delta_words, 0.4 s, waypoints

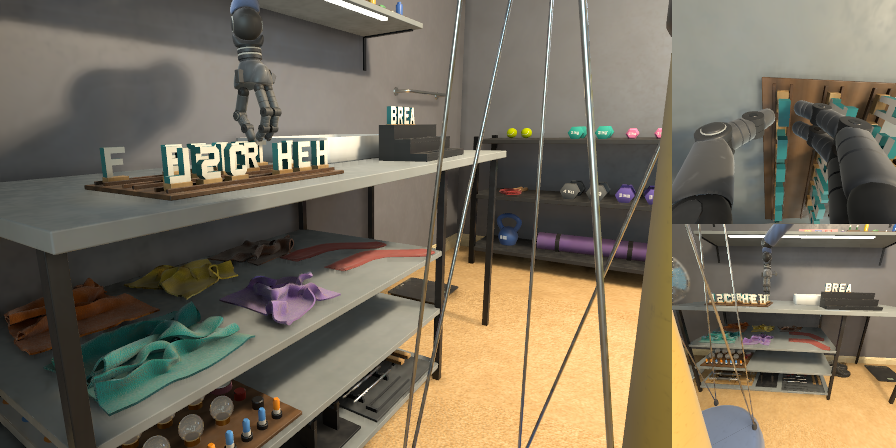R -203 7 1172, 5 100 -3, 80 -6 -60, 24, tips 0 -24 177, 15 22 178, -15 23 178. Base. Camera 906, 0 21 98, 100 2 0

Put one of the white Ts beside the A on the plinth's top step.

R down 14 tipaway 0 open 1t500500500i500500500m500499500 B500500500
